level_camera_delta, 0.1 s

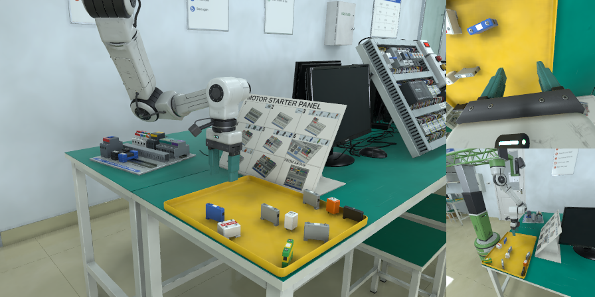R 1 323 925, 0 100 0, -68 0 74, 65. Base. Camera 418, 0 26 96, 100 0 0

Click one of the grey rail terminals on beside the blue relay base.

R543501454500502499500 B500500500
